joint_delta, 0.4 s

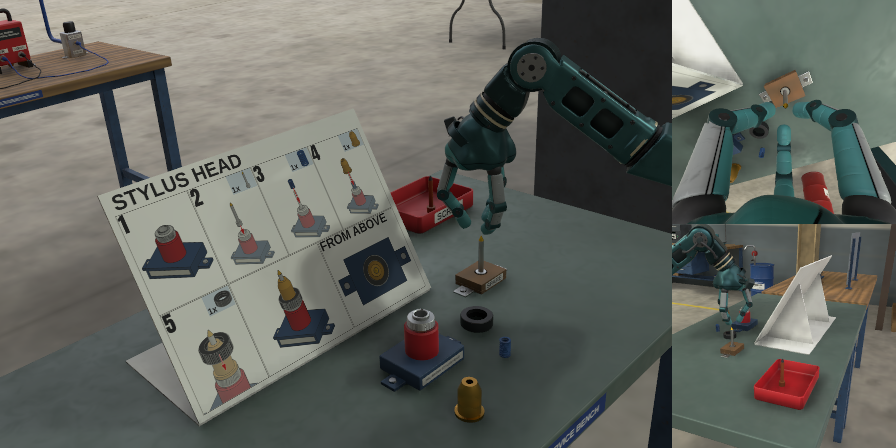R joints -20 29 97 9 -87 168, 541 183 968, 0 0 -100, -83 -56 0, 25, tips 0 -21 152, 18 10 152, -18 10 152. Torso joints 724. Camera -39 997 1448, 67 -60 -43, -69 -71 -8

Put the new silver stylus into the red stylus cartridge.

R502495492503511497495t500503499i497498499m504498498
